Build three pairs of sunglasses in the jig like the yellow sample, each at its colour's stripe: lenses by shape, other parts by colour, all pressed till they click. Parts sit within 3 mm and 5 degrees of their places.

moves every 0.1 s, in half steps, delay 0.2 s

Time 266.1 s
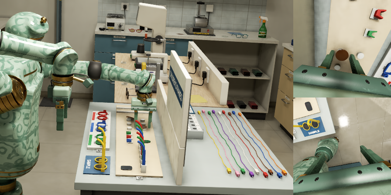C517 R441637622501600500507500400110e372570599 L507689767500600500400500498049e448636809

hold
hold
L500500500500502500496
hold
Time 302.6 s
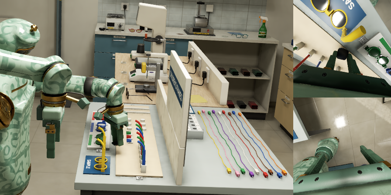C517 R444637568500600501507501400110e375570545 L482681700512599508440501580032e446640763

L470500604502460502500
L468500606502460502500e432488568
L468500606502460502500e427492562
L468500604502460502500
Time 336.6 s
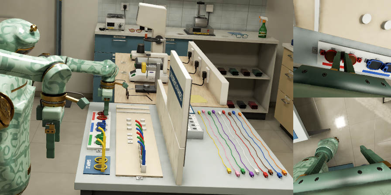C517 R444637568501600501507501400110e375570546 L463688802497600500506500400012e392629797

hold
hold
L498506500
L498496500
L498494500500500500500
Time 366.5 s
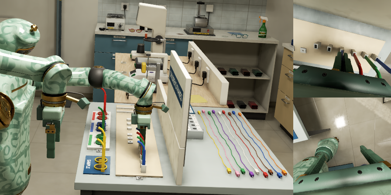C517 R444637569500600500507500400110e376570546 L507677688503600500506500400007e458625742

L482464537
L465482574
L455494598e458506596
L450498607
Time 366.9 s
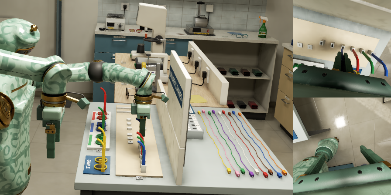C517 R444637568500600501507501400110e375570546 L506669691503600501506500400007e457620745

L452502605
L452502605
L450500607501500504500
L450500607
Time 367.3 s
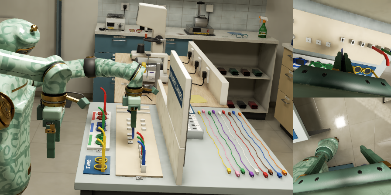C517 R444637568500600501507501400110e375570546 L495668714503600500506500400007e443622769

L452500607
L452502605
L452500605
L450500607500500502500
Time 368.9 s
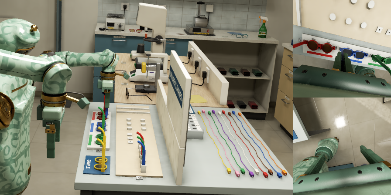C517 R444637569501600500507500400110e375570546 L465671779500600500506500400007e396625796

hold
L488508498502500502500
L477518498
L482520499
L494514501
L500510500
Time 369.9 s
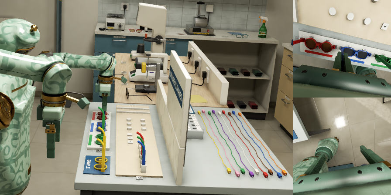C517 R444637568500600500507500400110e375570546 L463676778499600501506501400007e393626797

L498506500
L500514500
L500520500
L500526500
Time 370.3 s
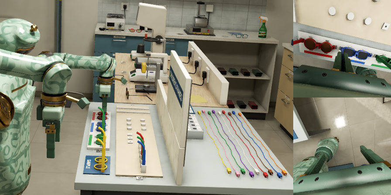C517 R444637568501600501507500400110e375570546 L463677778500600501506501400007e393626797

L500528500
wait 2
L500518502
L500510502
L500502500
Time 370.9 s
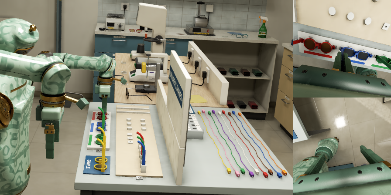C517 R444637568501600501507501400110e376570546 L463677778500600501506501400007e393626797

L498496500
L498494500
hold
hold
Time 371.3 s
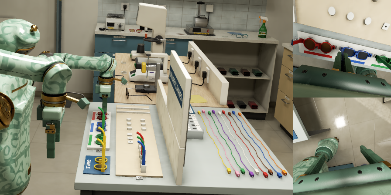C517 R444637569500600500507500400110e375570546 L463677778499600500506500400007e393626797

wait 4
L500500500
L500502500500500500511
hold
hold
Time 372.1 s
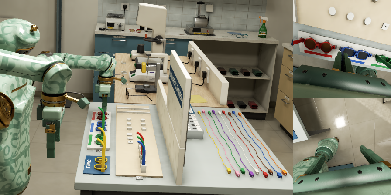C517 R444637569501600500507500400110e375570546 L463676778500600501506501400012e393626797

hold
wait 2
L518498501
L541498502
L557496503
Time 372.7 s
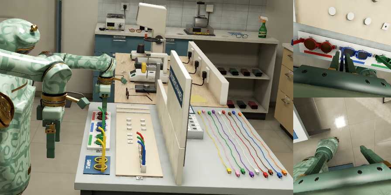C517 R444637569501600500507500400110e375570546 L463677778500600501506501400018e393626797

L562496496500500500508
L557496465
L551498427502500498500
L541498402
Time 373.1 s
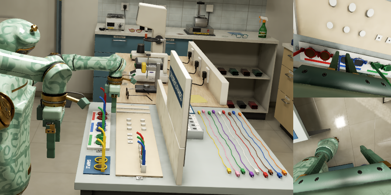C517 R444637569501600500507500400110e375570546 L476676776499600500506500400026e407627794

L532498394
L519498392500500498500
L511500391
L507500390
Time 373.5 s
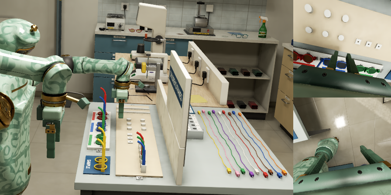C517 R444637568500600500507500400110e375570546 L483676755500600501506501400026e420627788

L506498388
L507498390
L505500390
L505500390
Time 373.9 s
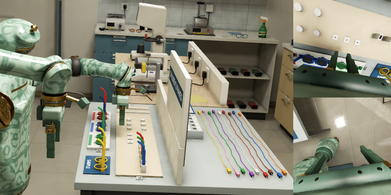C517 R444637568500600500507500400110e375570546 L485676732501600501506501400026e432626780

L505498388498500498500
L507498390
L507500390
L515500390
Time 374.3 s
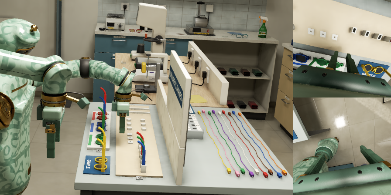C517 R444637568500600500507500400110e375570546 L486676712501600501506501400026e441625771

L524498393500500498500
L539500401
L550502409
L546512430
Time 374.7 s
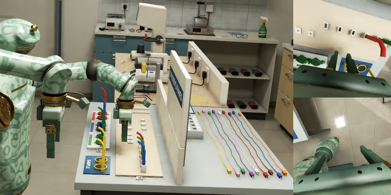C517 R444637568501600500507500400110e375570546 L490676690502600501506501400026e453623754

L533522454
L519518479497500496500
hold
hold
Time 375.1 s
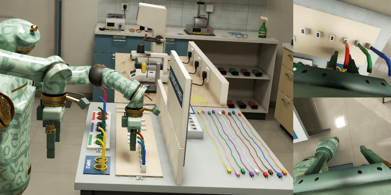C517 R444637568500600500507500400110e375570546 L499679676502600501506501400026e459625737

hold
L500500502500500500500
hold
hold
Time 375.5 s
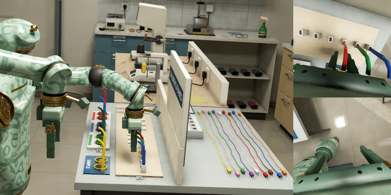C517 R444637568501600500507500400110e375570546 L499679676503600500506500400026e459625737

L498498500
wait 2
L516498501
L533498501
L536498500
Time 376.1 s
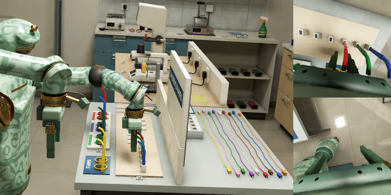C517 R444637569501600500507500400110e375570546 L500679676503600500506500400026e459625737

L533498501
L523498502
L512498500
hold
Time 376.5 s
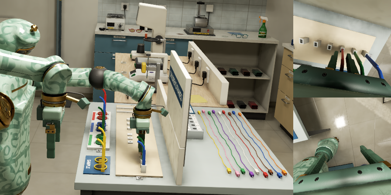C517 R444637568501600500507500400110e375570546 L507679677502600500506500400026e460626732

hold
L498498500500500500474
hold
hold
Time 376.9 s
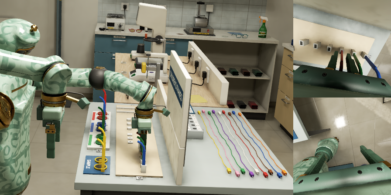C517 R444637568501600500507500400110e375570546 L508679677503600500506500400026e460626732

hold
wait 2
L500482500
L498464500
L498452500
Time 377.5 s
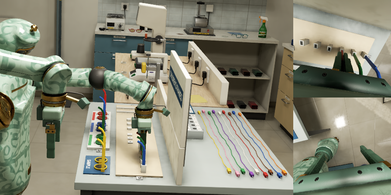C517 R444637568500600500507500400110e375570546 L508678677502600501506500400007e460625732

L490450500
L455464497e494480525
L417482503
L406494531500500502500
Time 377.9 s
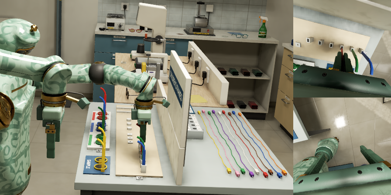C517 R444637568500600501507501400110e375570546 L504669676503600500506500400007e459619734

L417496566
L448500593
L475500611
L489502619
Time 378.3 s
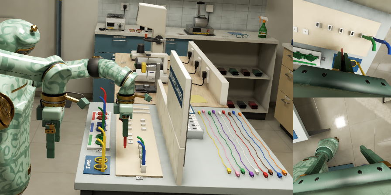C517 R444637568501600501507501400110e375570546 L488668687503600500506500400007e454617752

L491500621e445514586
L491500621e442520580
L493500623
L493502621
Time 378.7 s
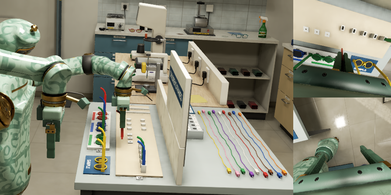C517 R444637568501600501507501400110e375570546 L486668712502600500506500400007e442620770

L493500621
L493500621
L493500621
L493500621
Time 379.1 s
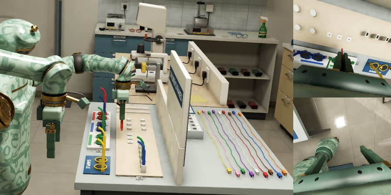C517 R444637569501600501507501400110e375570546 L485668737502600500506500400007e429622783

L493500621
L493500621
L492500619
L488498617
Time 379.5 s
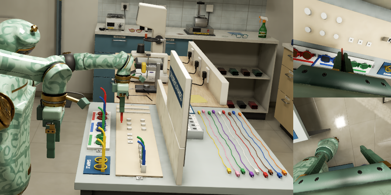C517 R444637569501600501507501400110e375570546 L483668759502600500506500400007e419624789

L479498613
L451500589500500502500
L424502559
L421512527
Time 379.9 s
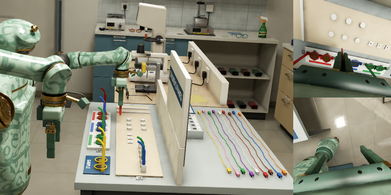C517 R444637569500600501507501400110e375570546 L480668782501600500506500400007e410625793

L436518506
L465516495
hold
hold
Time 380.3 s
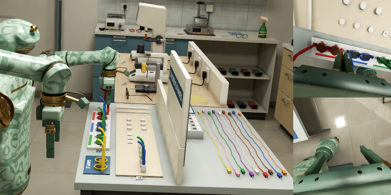C517 R444637569501600501507500400110e375570546 L465671787501600500506500400007e394626797

hold
hold
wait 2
L486510498500500502500
L477520498502500502500
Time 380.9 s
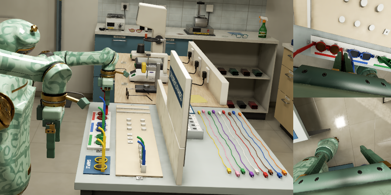C517 R444637569501600500507500400110e375570546 L465671787500600500506500400007e394626797

L482520499
L494514501
L500510502
L502510500
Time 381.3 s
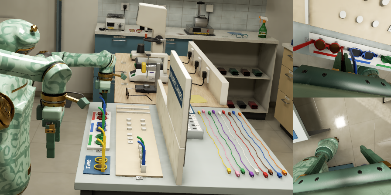C517 R444637569501600500507500400110e375570546 L462675787499600501506501400007e391626797

hold
hold
hold
hold
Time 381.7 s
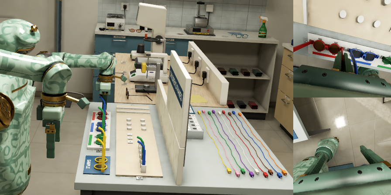C517 R444637569500600500507500400110e375570546 L462676787499600501506501400007e391626797

L498506500
L500516500
L500520500
L500526500
L500528502
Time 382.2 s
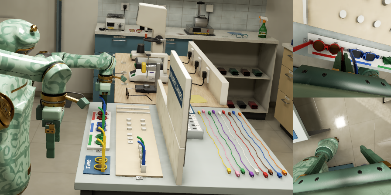C517 R444637568501600501507501400110e375570546 L462677787500600502506502400007e391626797

hold
hold
L500518502
L500510502
L498502502
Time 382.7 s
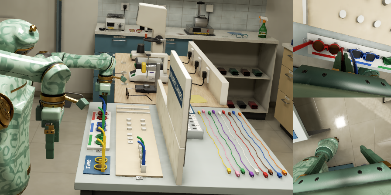C517 R444637568501600501507501400110e376570546 L462677787500600501506501400007e391626797

L498496502
L498494500
hold
L500498500
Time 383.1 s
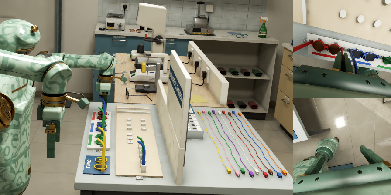C517 R444637569501600500507500400110e375570546 L462676787499600501506501400007e391626797

hold
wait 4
L500502500
L500502500500500500511
hold
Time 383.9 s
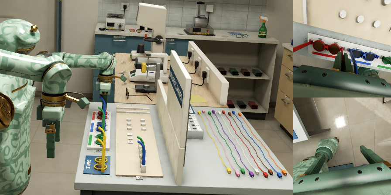C517 R444637569501600500507500400110e375570546 L462676787499600501506501400007e391626797

hold
L498500500
hold
hold
hold
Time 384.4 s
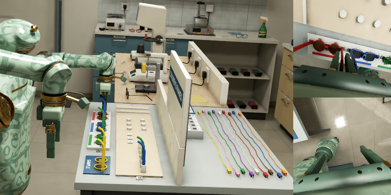C517 R444637569501600500507500400110e375570546 L462677787499600501506501400018e391626797

L520498501
L541496502
L557496501
L560496497500500500508
L559496462
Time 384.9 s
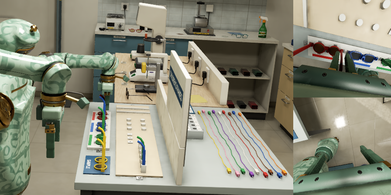C517 R444637569501600500507500400110e375570546 L466676787499600501506501400018e395627797

L555498423
L542498396502500498500
L532498386e551494480
L520498383500500498500
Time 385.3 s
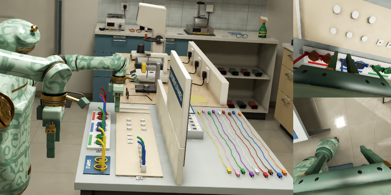C517 R444637569501600500507500400110e375570546 L478676780499600500506501400026e408628793

L512498383
L506500382
L506500382
L506500382
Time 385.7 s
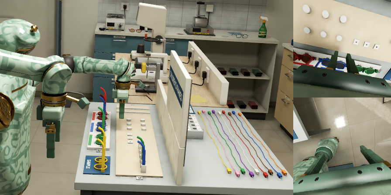C517 R444637569501600500507500400110e375570546 L483676756500600501506501400026e419626789

L506500382
L506498382
L506498382
L506498384
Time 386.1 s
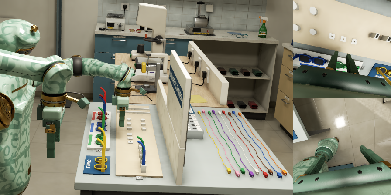C517 R444637569500600500507500400110e375570546 L485676731501600501506501400026e432625780

L506500384498500498500
L506500382
L508498381
L514498382e550498405
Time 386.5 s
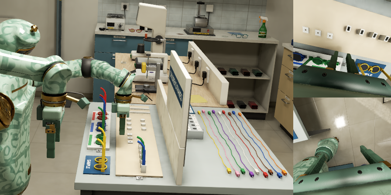C517 R444637569500600500507500400110e375570546 L486676707501600501506501400026e446623766

L522500385e545504398
L538500393500500498500e536506397
L551502403
L549512425497500496500
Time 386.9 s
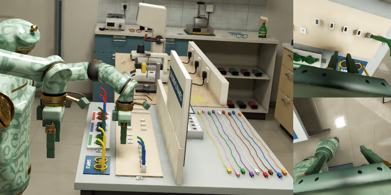C517 R444637568500600500507500400110e375570546 L490676680501600501506501400026e458622741

L538520447
L523516476
L509506493
hold
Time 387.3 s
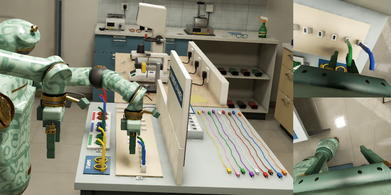C517 R444637568500600500507500400110e375570546 L499679665502600501507501400026e461625727

hold
hold
hold
hold
hold
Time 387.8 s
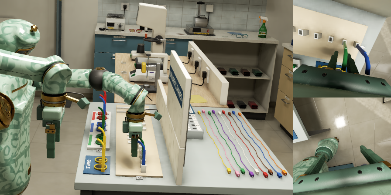C517 R444637568501600500507500400110e375570546 L500679665503600500507500400026e461625727

hold
L514498502
L531498503
L539500502502502500500
L535500503
L523498502
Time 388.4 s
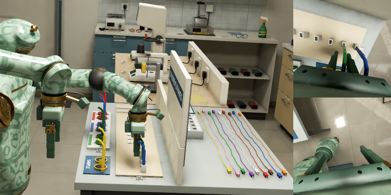C517 R444637568501600500507500400110e375570546 L504679665502600500507500400026e461625724

L511498502
hold
L500500500
L500500500500500500474
